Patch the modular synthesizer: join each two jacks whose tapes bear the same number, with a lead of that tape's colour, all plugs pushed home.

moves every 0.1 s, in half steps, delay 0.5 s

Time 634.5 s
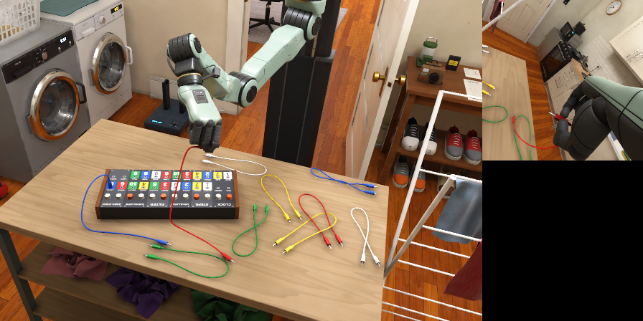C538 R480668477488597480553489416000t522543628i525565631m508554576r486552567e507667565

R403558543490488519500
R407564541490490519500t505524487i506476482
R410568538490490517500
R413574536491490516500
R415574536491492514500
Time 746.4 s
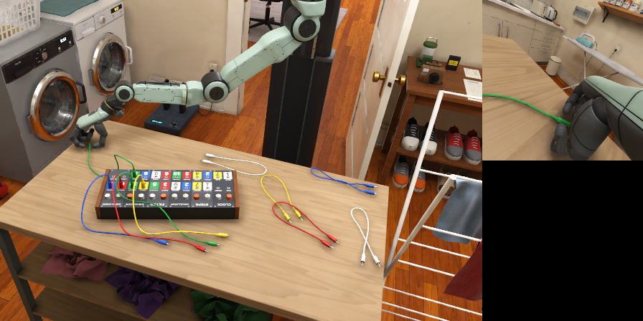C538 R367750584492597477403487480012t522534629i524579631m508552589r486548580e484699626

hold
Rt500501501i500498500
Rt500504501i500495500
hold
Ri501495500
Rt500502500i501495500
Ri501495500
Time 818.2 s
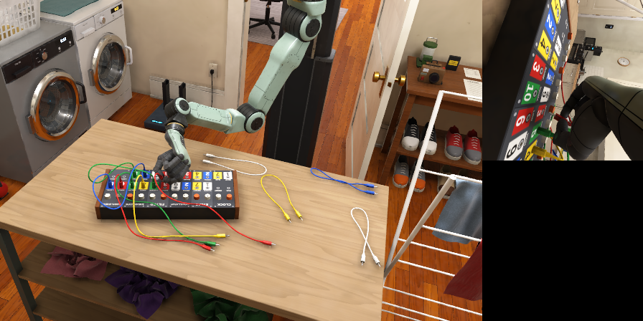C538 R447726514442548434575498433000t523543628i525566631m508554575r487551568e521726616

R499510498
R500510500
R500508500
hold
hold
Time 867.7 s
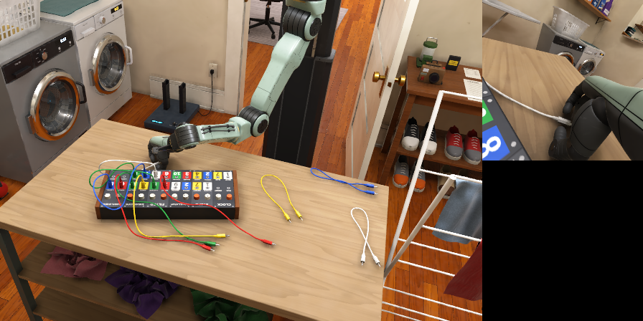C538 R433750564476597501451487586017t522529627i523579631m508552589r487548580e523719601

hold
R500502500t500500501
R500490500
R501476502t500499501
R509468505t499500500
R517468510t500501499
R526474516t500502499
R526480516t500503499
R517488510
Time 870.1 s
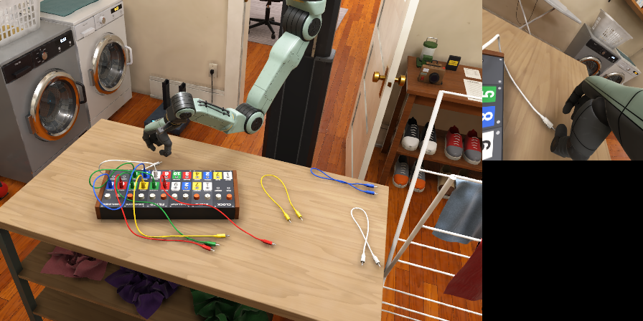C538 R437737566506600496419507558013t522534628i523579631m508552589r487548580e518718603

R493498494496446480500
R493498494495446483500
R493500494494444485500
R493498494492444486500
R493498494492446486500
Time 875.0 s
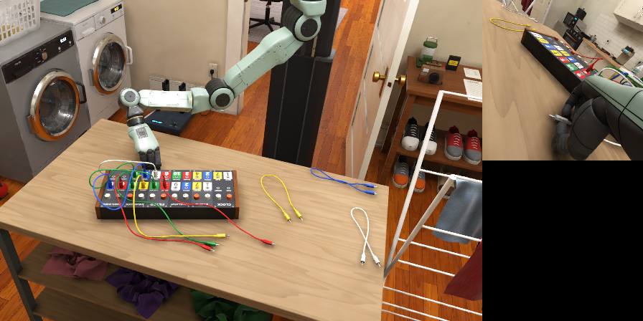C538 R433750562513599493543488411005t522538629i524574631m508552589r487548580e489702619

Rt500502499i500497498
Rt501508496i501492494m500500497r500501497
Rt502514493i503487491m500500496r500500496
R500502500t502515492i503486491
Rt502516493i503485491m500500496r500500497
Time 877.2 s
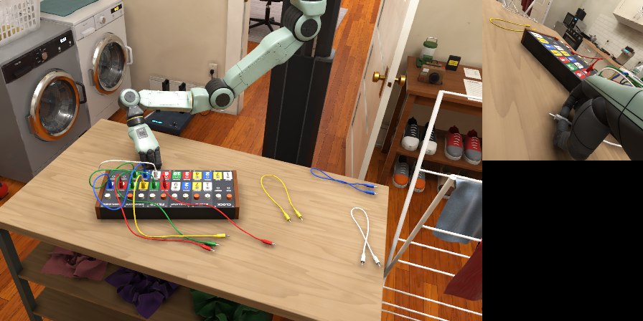C538 R433750562513599493543488411000t523543628i526566631m508554576r487551567e489702619

R539446418493484520500
R548468404489480528500
R553478400488478530500
R551478400488478530500
R549476401489478526500
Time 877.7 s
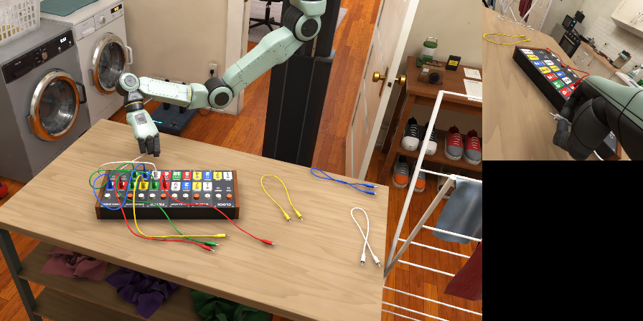C538 R434733558512599492544488411000t523543628i525566631m508554576r487552567e488699615

R550478403491478521500
R545482411493480516500
R536488428494484513500
R524500463487490516500
R513514495476496520500
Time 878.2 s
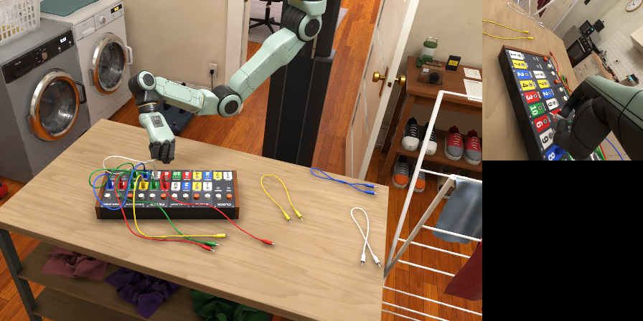C538 R446721530488598484562495422000t523543628i525565631m508554576r487552567e496701602

R505528519467498526500
R502532527465498531500
R501532525466500528500
R502530521471500524500
R501526514478500520500
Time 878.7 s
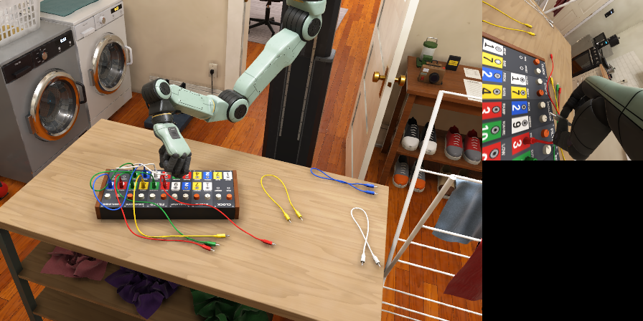C538 R456717509475593473575501433000t523543628i525565631m508554576r487552567e502700592

R501518508484500515500
R500510504492500507500
hold
hold
R501502502485500510500
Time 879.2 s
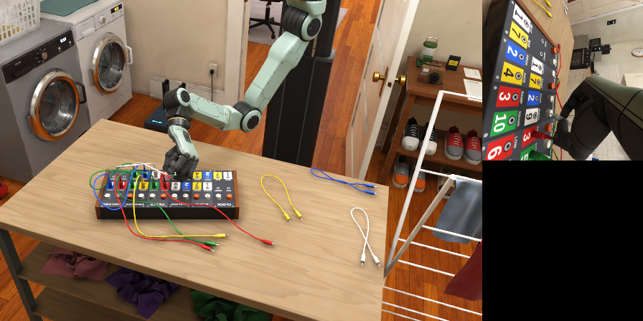C538 R456724513454572448575500434000t523543628i525565631m508554576r487552567e516719608

R501506504472502522500
R502510506466502524500
R503510503466500524500
R503510503467500526500
R504512505470500523500
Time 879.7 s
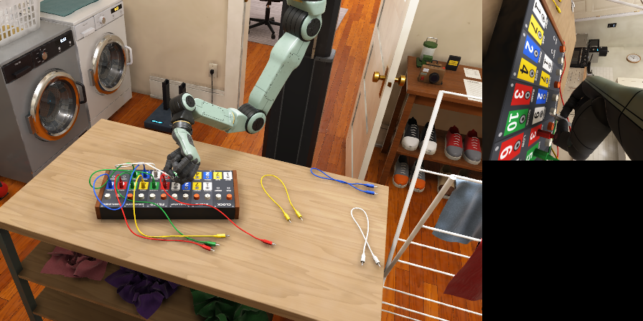C538 R456726514450565443575500434000t523543628i525565631m508554576r487552567e520723612

R504512505482502514500
R501510502
R500508500498500501500
R500510500
R500510500
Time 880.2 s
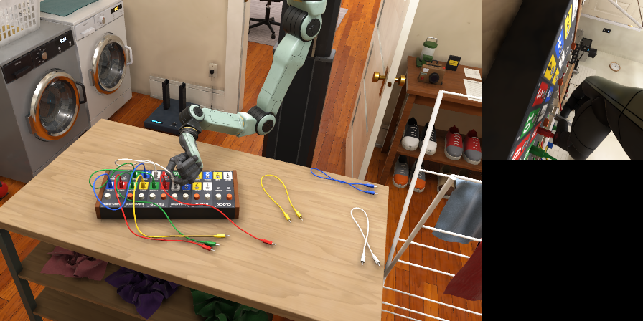C538 R456727514440538430575497434000t523543628i525565631m508554576r487552567e532731622

R500508500
hold
hold
hold
R502506506
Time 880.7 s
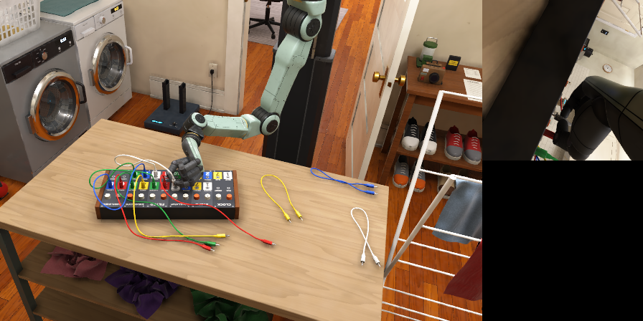C538 R457729515436524427575496434000t523543628i525565631m508554576r487552567e536733625

R504508509
R503514507
R500518504
R501522504
R501526504
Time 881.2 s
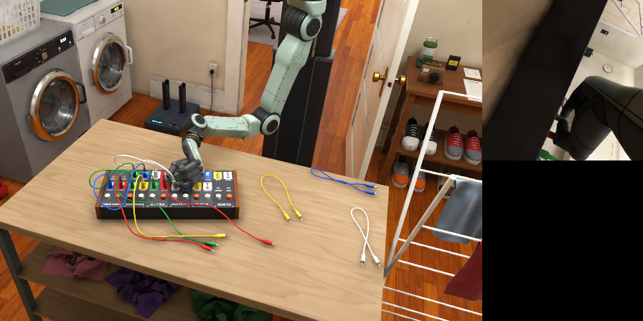C538 R457730515436524427575496434000t523543628i525566631m508554576r487552567e536733625

R498526501
R496524501
hold
R498522501
hold
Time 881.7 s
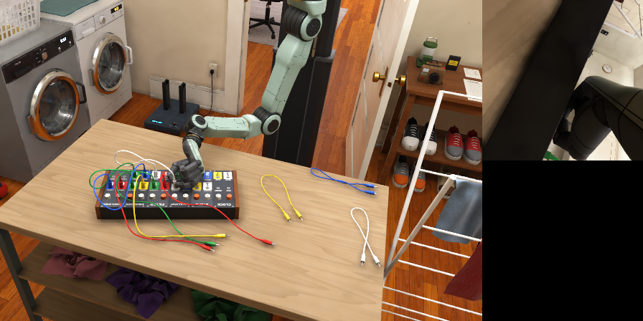C538 R457731516436523426575496434000t523543628i525566631m508554576r487552567e537734626

hold
R498510501500500500500t502513493i503486492
R500500500t501500500i500499500
Rt500499500i500501500
R498500501
Rt500499499i500500499
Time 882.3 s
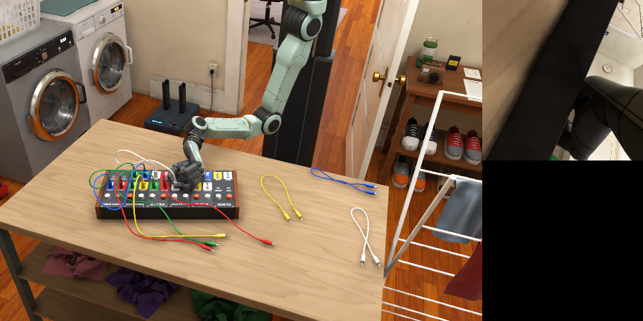C538 R457733516436523426575496434000t521544628i525566631m508554576r487552567e538734627

Ri500500499
Rt500495499i500504499m500500501r500500501
Rt500492501i499510499m500499506r500498505
Rt500491502i498513499m500498509r500499506
Rt501495501i499508500m500499509r500499506
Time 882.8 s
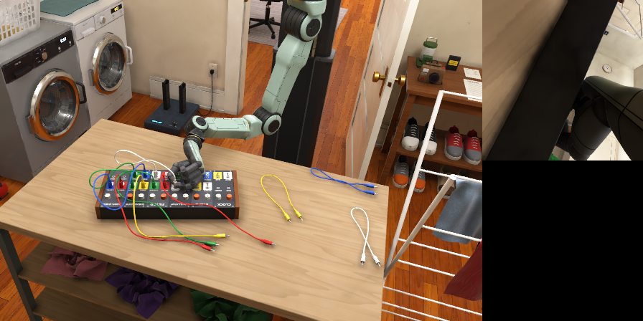C538 R457732516436523427575496434000t521542628i524568632m508554576r487552567e538734627

Rt501499500i500502500m500500507r500499506
Rt501497500i500501500r500498505
Rt500494500i499505500m500501503r500498505
R500498500t500490501i499509500
Rt498489504i498511503m500500501
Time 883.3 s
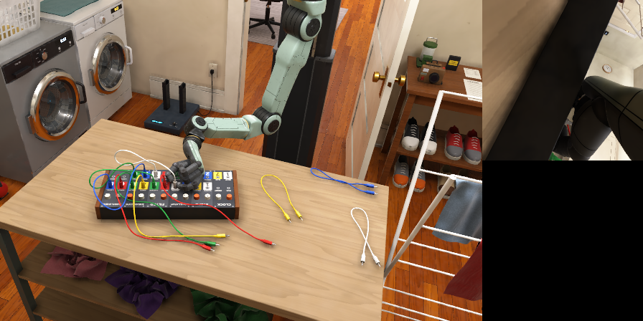C538 R457732516436523427575496434011t521535629i523577630m508552582r487551571e538734627

Rt496489510i498510508
Rt496490514i498509513
Rt497494511i499504510
Rt497498505i499504506
Rt500500501
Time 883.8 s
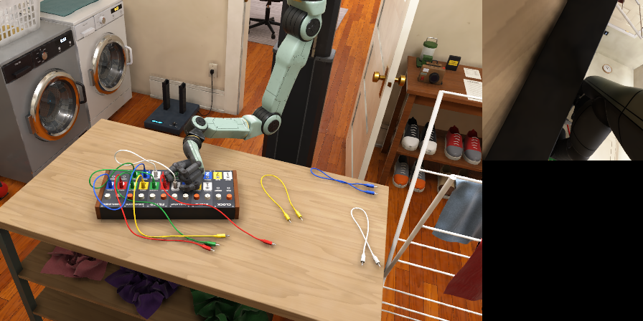C538 R457732516436523426575496434022t522528629i522585631m508553589r487548579e538734627

Rt501500500
Rt503499500
R503498503
R519490521t501499500
R535478540
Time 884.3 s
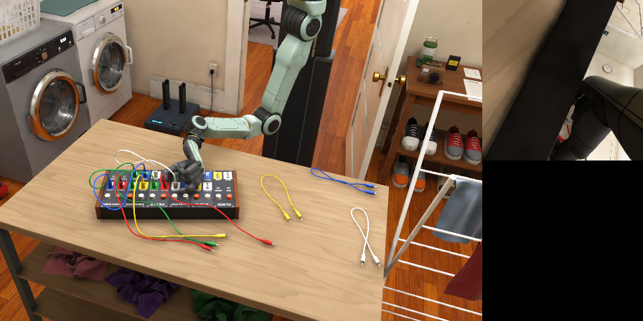C538 R457732516436523426575496434041t517515644i520598644m508552589r487548579e538734627

R547462554
R552450555
R542448531502500493500
R527454498507502484500
R518476465512506471500
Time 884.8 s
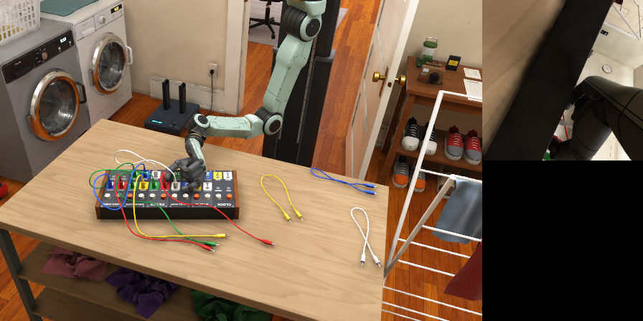C538 R460731519436523427575496434043t520514644i519599645m508552589r487548579e540734628

R515498445514510460500
R515506440517516455500
R515506445517520455500
R512504450514526454500
R511504453513530452500
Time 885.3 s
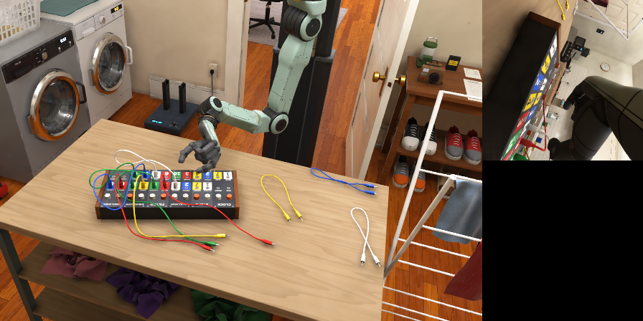C538 R471719527437531429573492432043t520514644i519599645m508552589r487548579e546736633

R511506453512534454500
R510506455511536457500
R509504458507538458500
R508504460505540459500
R509506462504542462500
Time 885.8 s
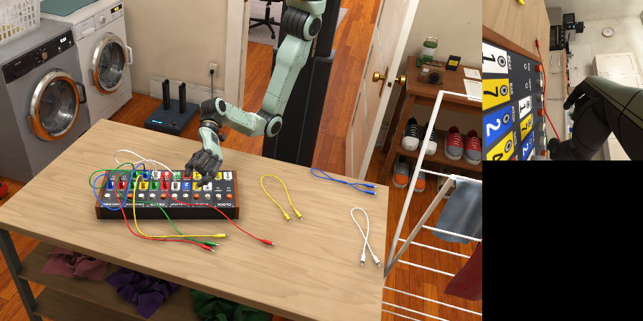C538 R475722512446566447551475418043t520514644i519599645m508552589r487548579e538733621

R509506462501544465500
R509506462500546468500
R507506463500548468500
R507506463497550471500
R509508464496550474500
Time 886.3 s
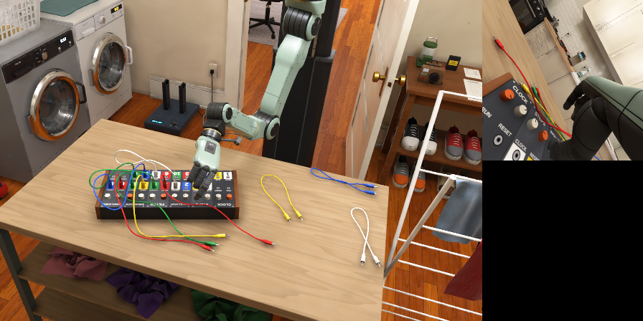C538 R477725501464588470507471405043t520514644i519599645m508552589r487548579e535727607

R510508466495546476500
R507506469495540483500
R505504479496530489500
R504502488497518493500
R502500495499508496500
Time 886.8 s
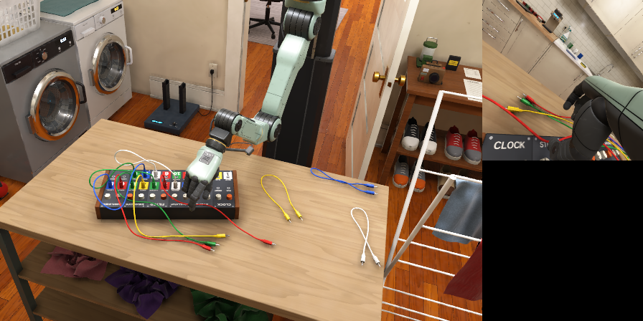C538 R480727491482597483456476414043t520514644i519599645m508552589r487548579e535722596

R501500497
hold
hold
R502500495497508499500t500501498i500498498
R506502489496516495500t501505491i501495492
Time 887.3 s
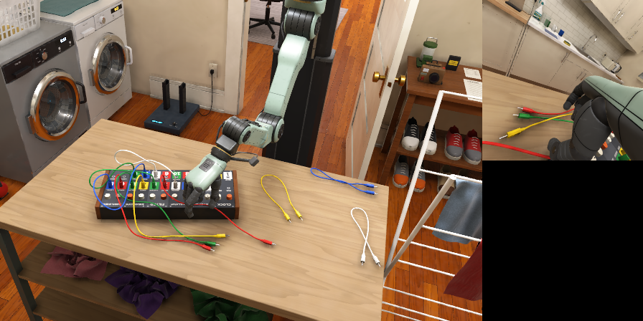C538 R482729485491598483430481431043t520514644i519599645m508552589r487548579e537718589

R509504479495526493500t502508486i502492487
R508508471494534491500t502510487i502491488
R512510459494544490500t502510493i502491493
R513512452492550490500t501510498i502490498
R516524448495546493500i501495500
R516534453499536498500t500505500i501495500
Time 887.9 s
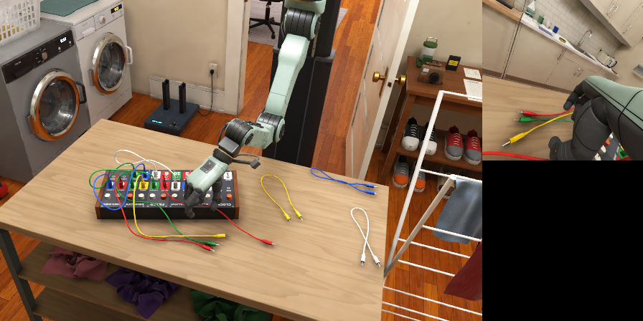C538 R483729483491598482424482438037t520517639i520595640m508552589r487548579e538717587

R510540470500520500500i500497500
R504544490498508501500t500500499
R500528500t500501500
R499510503t500499499i500498499
R500500500t500504498i501493498m500500497r500500498
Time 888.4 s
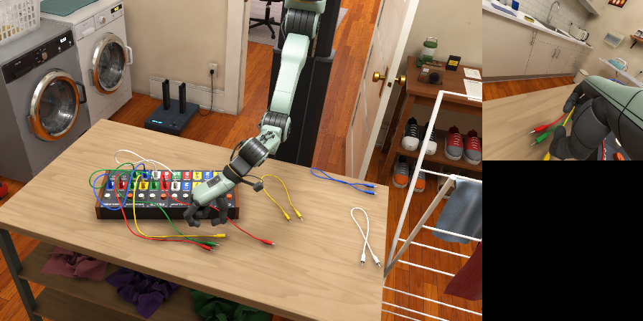C538 R486734471492598480404487474017t522531629i523582631m508552589r487548579e542709575

Rt500501500i500499500m500500501r500500501
Ri500502501m500500501r500500501
hold
R500504496
R504514488501498497500
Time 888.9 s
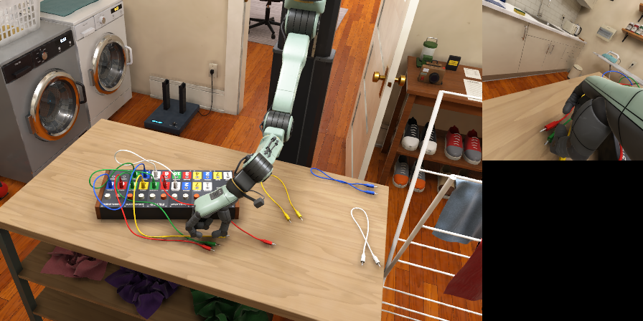C538 R487741469490598480403486481013t522533629i523578630m508552589r487548579e543706572

R507522480
R508524477
R506524483
R503524492
R501522497
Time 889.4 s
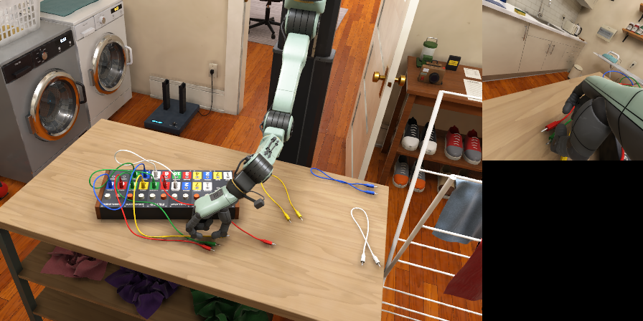C538 R487741468490598480403486481012t522534629i523579631m508552590r487548580e543705572

R500518500
R497512499
R496506495
R491504488
R486504480
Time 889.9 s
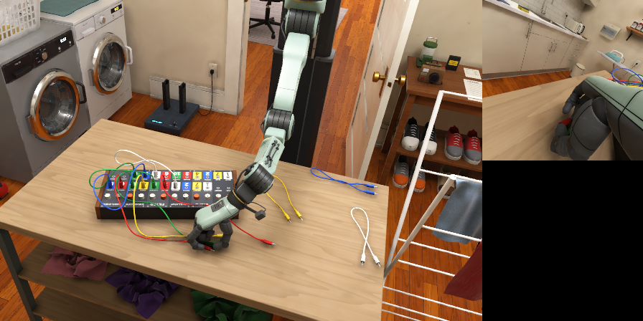C538 R489749464491598481403487480012t522534629i523579631m508552590r487548580e544702568

R482504475
R479504474
R479504474
R482504475t501499501
R486502482
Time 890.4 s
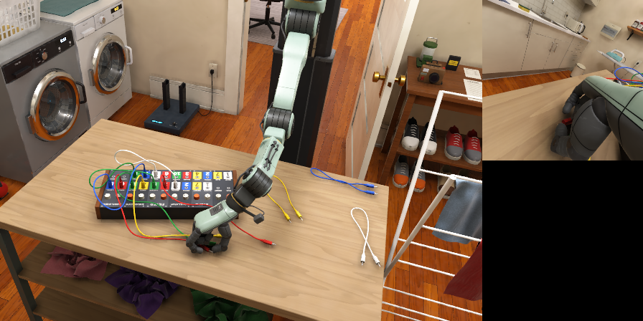C538 R488750462491598481403487480012t522534628i523579631m508552590r487548580e543700567

hold
Rt500499501
hold
R499504498
hold
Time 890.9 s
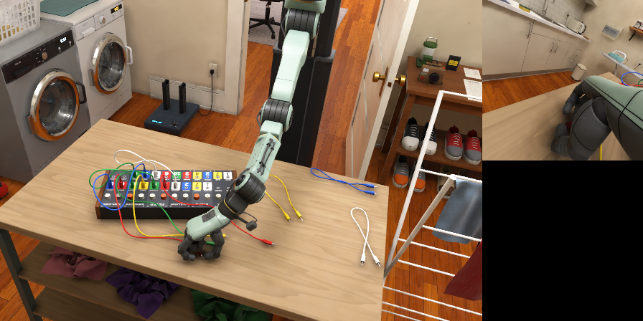C538 R483750455492598481403488480012t522534628i523579631m508552590r487548580e539687559

Rt500499501
hold
R503498501
R503486503499502503500
R500476504499496503500
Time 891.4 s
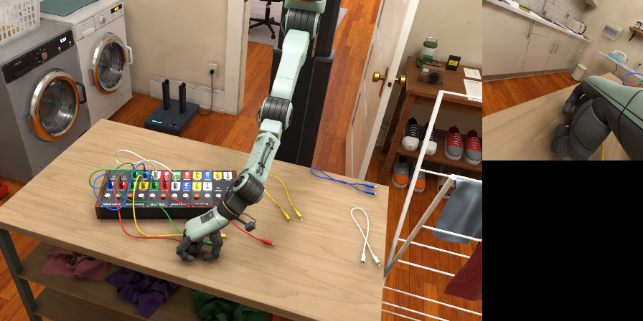C538 R482750454492598481403488480013t522534628i523579631m508552590r487548580e538684558

R494474511501482502500
R487478516503472501500t500501500
R483482517503468501500
R481484523503462501500
R481488529503458501500
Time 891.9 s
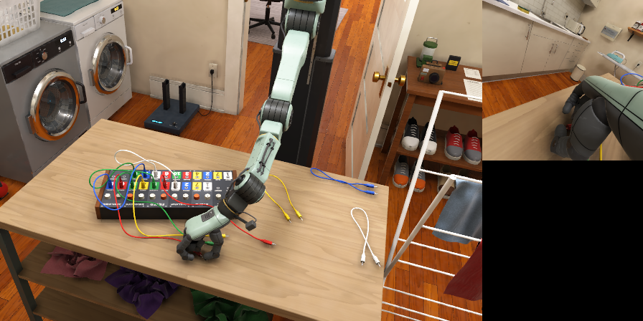C538 R482748455491598480403487480013t522533629i523579631m508552590r487548580e539686558

R485492523503468501500
R493496509500486500500
R498500501
hold
hold
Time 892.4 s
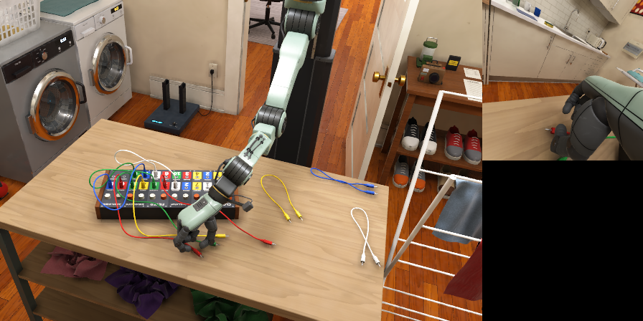C538 R479743460495598481413486452013t522534629i523579631m508552590r487548580e536699568

R501504502499510498500
R501512504499524496500
R505518502497532497500
R505518502497532499500
R506520500497522499500
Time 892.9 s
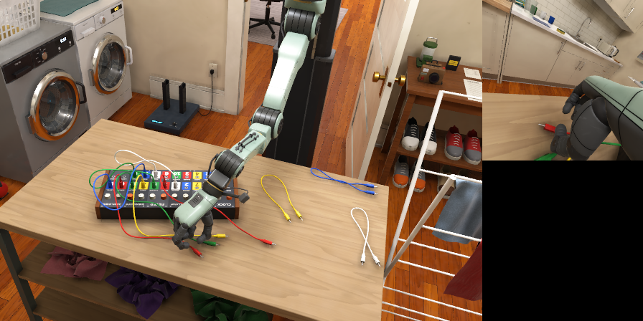C538 R478743462497598481419486443012t522534629i523579631m508552590r487548580e533703573

R504520494500510500500
R503520492
R502516493
R503512497
R502508499
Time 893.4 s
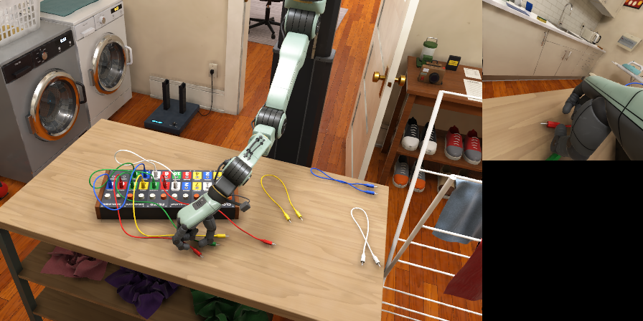C538 R478746462495598479408487464012t522534629i523579631m508552590r487548580e536702571

Rt501499500
hold
hold
Ri500499500
Rt500503501i500496500
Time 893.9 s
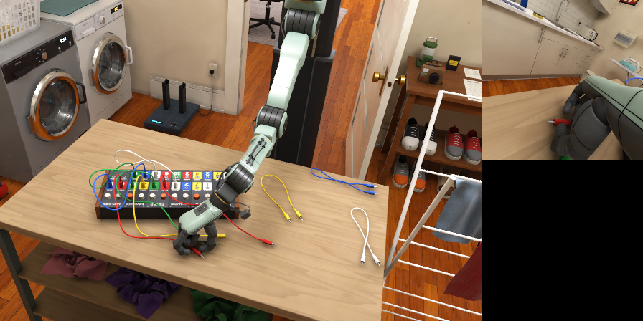C538 R479750461494598480407487466012t522535629i523579631m508552590r487548580e537700569

Rt500504501i500495500
Ri500495500
Ri501495500
Ri501495500
Rt500501500i501495500
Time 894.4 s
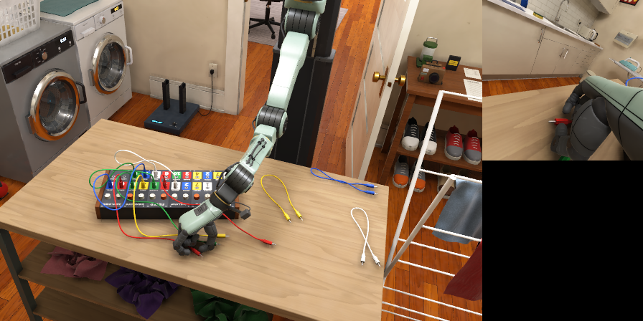C538 R479750461494598480407487466012t522535628i523579631m508552590r487548580e537700569

Rt500502500i500495500
Rt500503501i500495500
Rt500499500i500499499
Rt501506497i501494496m500500497r500500497
Rt502512493i503489492m500499496r500500496
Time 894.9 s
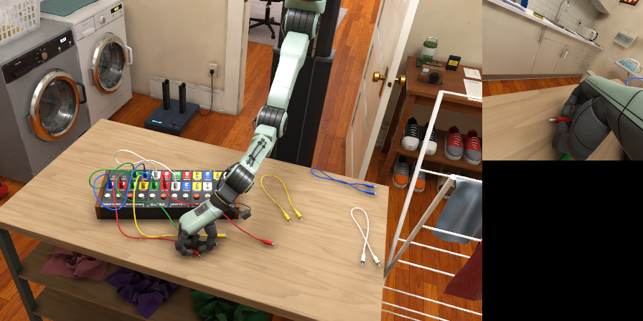C538 R479750461494598480407487466004t522539628i524571631m508552590r487548580e537700568

Rt502515493i503486492
R500504500m500500496r500500496
Rt501515494i502486492m500500496
Rm500500496r500500497
Rm500500496r500501497
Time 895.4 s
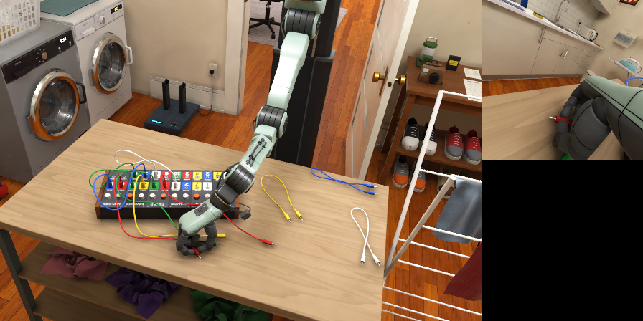C538 R479751461494598480407487466000t522541627i525567630m508552588r487548579e537700568

Rm500500496r500501497
hold
R500500500i503485491m500500497r500501497
R500484500
R498462501t501511495i503487493m500501498r500501497
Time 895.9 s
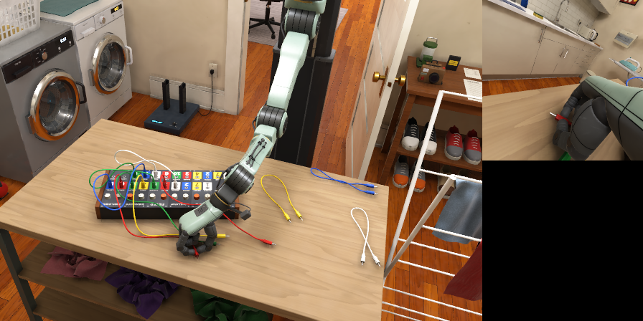C538 R479751461494598480407487466000t523543627i525566630m508552582r487548573e537700568

R491434499506494498500t500507496i501491495m500501498r500501498
R483418500513486495500t499505498i500493497
R477428501522478491500i501493496m500502499r500501499
R475452501532476488500t500506497
R475464508535472484500m500501500
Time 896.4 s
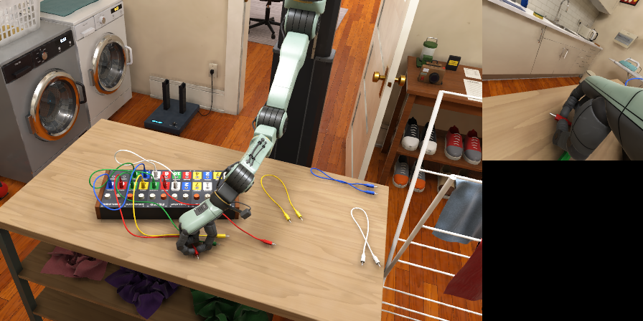C538 R479749461494598480407487466000t523543628i526566630m508552577r487550569e537700569

R478462520532466483500t501509496i502491495
R479460530526460483500t501510495i502490494
R480460536520454486500t501512494i502488493
R481464540514450486500t501513493i503487491
R483468539507450486500t501515492i503485490
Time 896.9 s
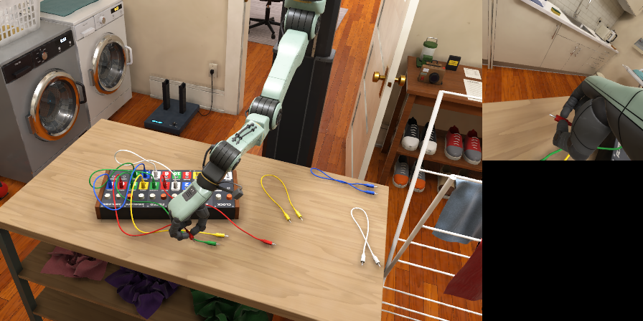C538 R474732462504600499414503449000t522542628i525566631m508554576r487552567e530687562

R484472541504450488500
R485476543503448490500t501516492i503484490
R485478543501448491500
R485482543498448490500
R485484543496448491500
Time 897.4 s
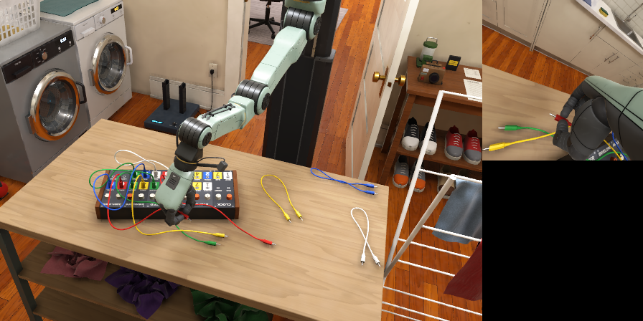C538 R470723471512597522440524424000t523542628i525566631m508554576r487552567e518671560

R483486545493448494500
R482488546490450496500
R482492546487450494500
R479492549485450495500
R476494553483450496500
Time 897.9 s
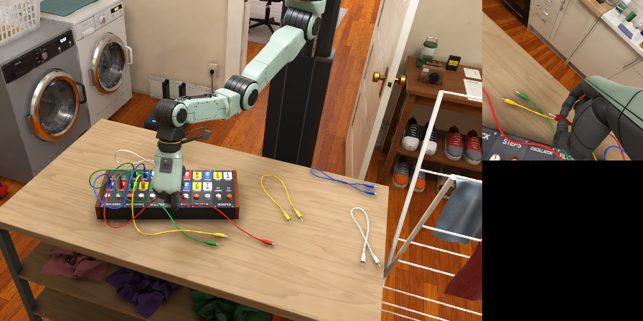C538 R465715484507596528490529405000t522543628i526566631m508554576r487552567e508671565

R472500559483452496500
R466506567482454492500
R461510571481458495500
R464514566477466503500
R472514559476478510500
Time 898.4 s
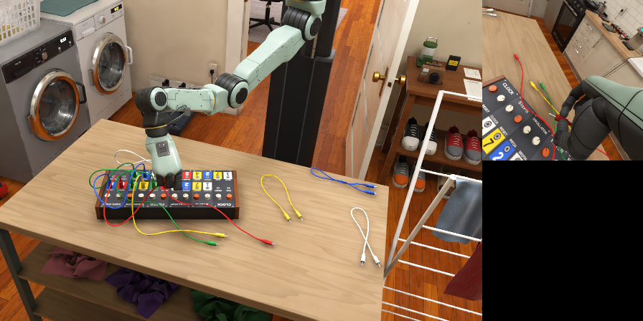C538 R459712496499599517538516409000t522543628i526566631m508554576r487552567e500673573

R484512552478486515500
R491508547479490519500
R495512543478494521500
R500518539475496525500
R503522535474498526500
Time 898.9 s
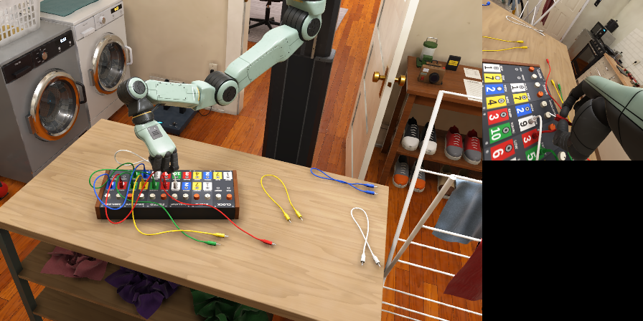C538 R449714513496600496570500429000t522543628i526566631m508554576r487552567e491678584

R505526528471500529500
R504534522465500531500
R504534516465500531500t503516492
R502532510468500528500
R500526506477500522500
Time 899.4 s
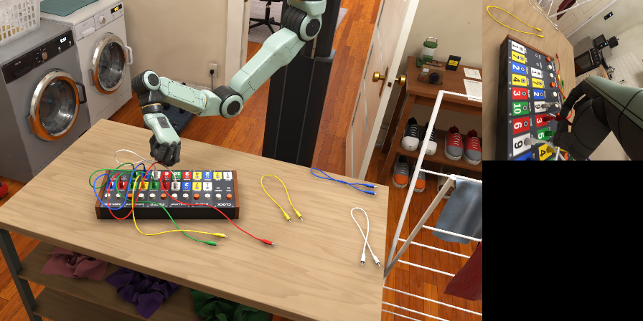C538 R447717523478594475575499434000t522543628i526566631m508554576r487552567e496699598

R500518504482500516500
R501510504488500509500
R501504502
Rt502515492i501485491
Rt502511495i501489494m500500499
